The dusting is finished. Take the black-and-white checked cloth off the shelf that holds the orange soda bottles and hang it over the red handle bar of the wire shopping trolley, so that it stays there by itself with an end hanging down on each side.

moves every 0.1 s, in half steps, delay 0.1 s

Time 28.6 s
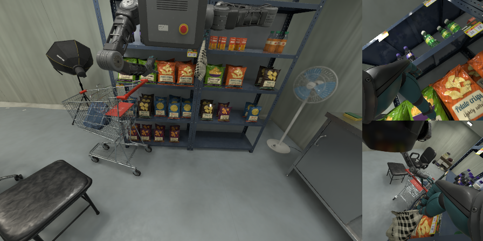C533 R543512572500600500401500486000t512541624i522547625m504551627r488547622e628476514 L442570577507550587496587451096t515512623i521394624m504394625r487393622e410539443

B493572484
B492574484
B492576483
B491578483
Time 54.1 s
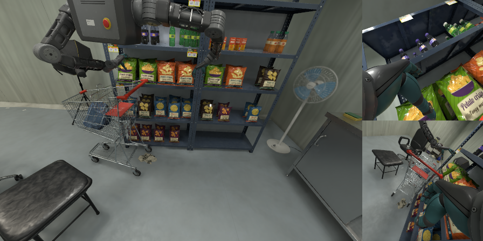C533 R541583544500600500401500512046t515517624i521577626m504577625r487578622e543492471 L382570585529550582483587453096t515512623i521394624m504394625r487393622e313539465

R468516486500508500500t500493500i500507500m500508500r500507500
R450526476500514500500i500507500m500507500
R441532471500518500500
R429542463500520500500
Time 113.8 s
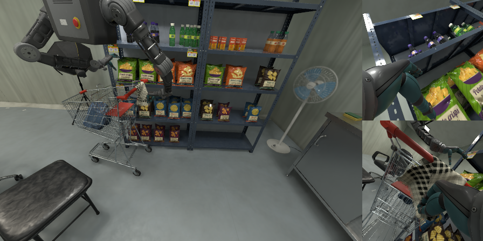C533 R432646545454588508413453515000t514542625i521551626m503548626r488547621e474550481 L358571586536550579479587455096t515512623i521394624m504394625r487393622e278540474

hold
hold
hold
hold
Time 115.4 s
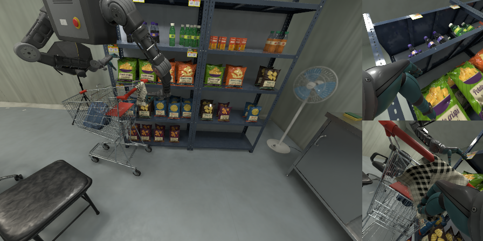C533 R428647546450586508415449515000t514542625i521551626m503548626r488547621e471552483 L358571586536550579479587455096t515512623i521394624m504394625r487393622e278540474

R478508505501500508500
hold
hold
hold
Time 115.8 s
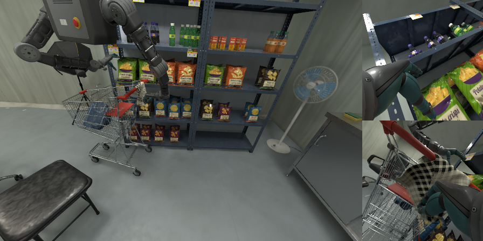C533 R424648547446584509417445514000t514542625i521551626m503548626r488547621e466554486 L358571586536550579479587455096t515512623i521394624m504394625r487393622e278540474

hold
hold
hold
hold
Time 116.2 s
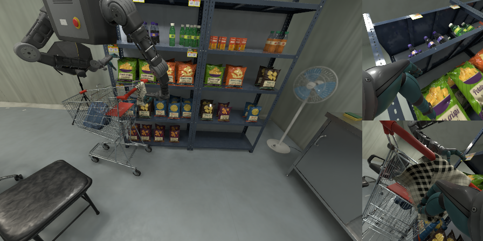C533 R424648547446584509417446514000t514542625i521551626m503548626r488547621e466554486 L358571586536550579479587455096t515512623i521394624m504394625r487393622e278540474

hold
hold
hold
hold
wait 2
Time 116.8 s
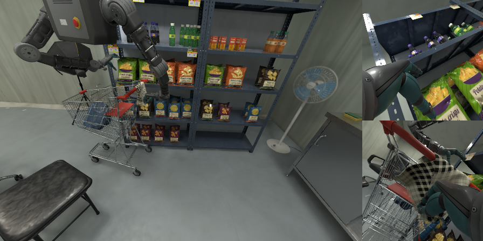C533 R424648547446584509417446514000t514542625i521551626m503548626r488547621e466554486 L358571586536550579479587455096t515512623i521394624m504394625r487393622e278540474

hold
hold
hold
hold
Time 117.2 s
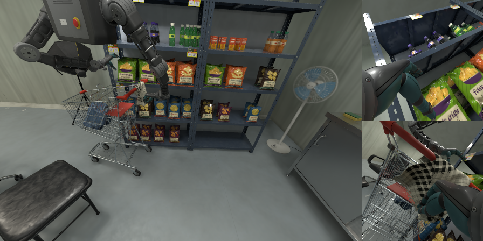C533 R424648547446584509417446514000t514542625i521551626m503548626r488547621e466554486 L358571586536550579479587455096t515512623i521394624m504394625r487393622e278540474

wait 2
Rt505530485r500501501
Rt503518491i499491495m501499497r499507502
Rt502494499i500509500m500513500r499517502
Rt501479500i499521500m500522500r499525500
Rt501474501i499520500m501526501r500520500
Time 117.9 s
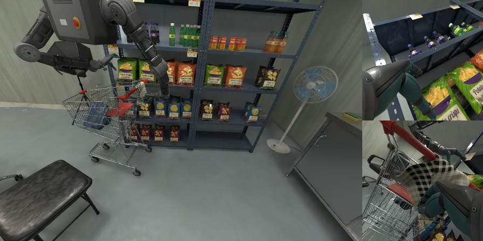C533 R424648547446584509417446514000t514541623i522555626m503554625r487558623e466554486 L358571586536550579479587455096t515512623i521394624m504394625r487393622e278540474

Ri499517499m501516499r501509499
Rt500491499i500508499m501508499r501506499
Rt500498500
Ri500501500
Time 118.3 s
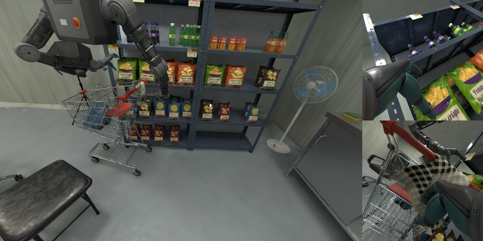C533 R424648547446584509417445514042t515518624i521575625m504575625r487573622e466554486 L358571586536550579479587455096t515512623i521394624m504394625r487393622e278540474

hold
hold
hold
hold
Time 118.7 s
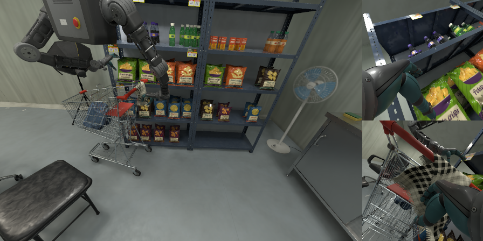C533 R424648547446584509417445514043t515518625i521576625m504575625r487576622e466554486 L358571586536550579479587455096t515512623i521394624m504394625r487393622e278540474

hold
hold
R513494498
R528486495
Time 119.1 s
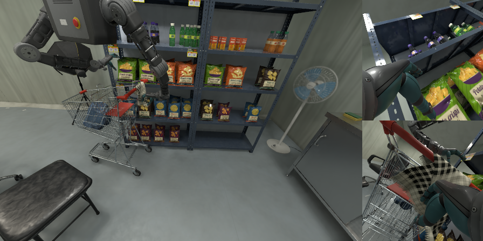C533 R424648547446584509417445514043t515518625i521576625m504575625r487576622e466554486 L358571586536550579479587455096t515512623i521394624m504394625r487393622e278540474

R549478492e536482486
R563470491e543476484
R576456488e551468475
R581442488500500497500
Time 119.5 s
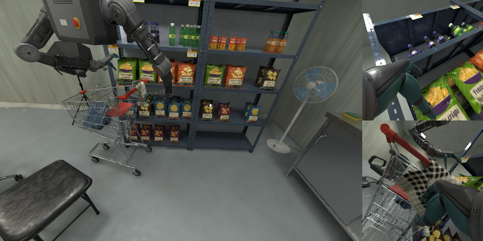C533 R434643545446584509417446514043t515518625i521576625m504575625r487576622e472551483 L358571586536550579479587455096t515512623i521394624m504394625r487393622e278541474

R580426487498500490500
R571416487497500482500
R560412488497500479500
R552416492497500482500e562430455
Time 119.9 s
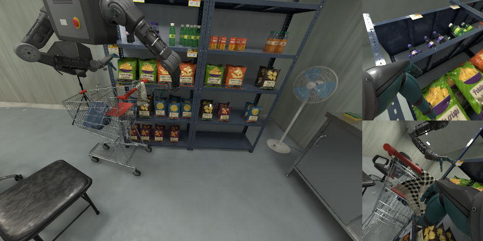C533 R450628542454589508413454515043t515518625i521576625m504575625r487576622e485541474 L358571586537550579479587455096t515512623i521394624m504394625r487393622e278540474

R544426495497500485500e547438469
R538438496498500487500e535448475
R528452495498500490500
R520466496498500493500
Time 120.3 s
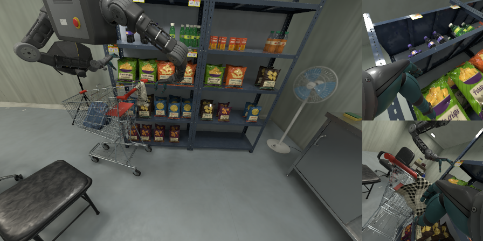C533 R459614541464593507408464516043t515518625i521576625m504575625r487576622e496529466 L358571586536550579479587455096t515512623i521394624m504394625r487393622e278540474

R513480498
hold
hold
hold
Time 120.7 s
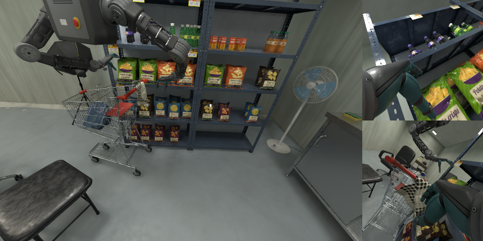C533 R461610541466594506407466516043t515518625i521576625m504575625r487576622e498525464 L358571586536550579479587455096t515512623i521394624m504394625r487393622e278540474

hold
hold
R497500500
hold
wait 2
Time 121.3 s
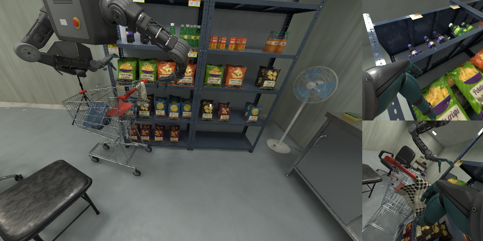C533 R460611541466594506407466516043t515518625i521576625m504575625r487576622e498525464 L358571586536550579479587455096t515512623i521394624m504394625r487393622e278540474

hold
hold
hold
hold
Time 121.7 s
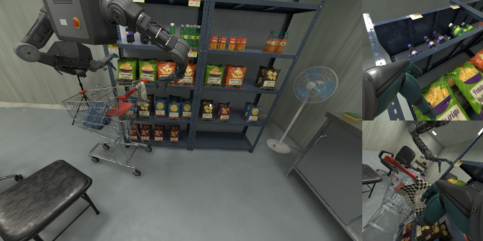C533 R460611541466594506407466516043t515518625i521576625m504575625r487576622e498525464 L358571586536550579479587455096t515512623i521394624m504394625r487393622e278540474

hold
hold
hold
hold
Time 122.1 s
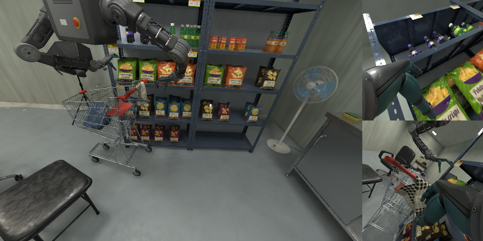C533 R460611541466594506407466516043t515518625i521576625m504575625r487576622e498525464 L358571586536550579479587455096t515512623i521394624m504394625r487393622e278540474

done
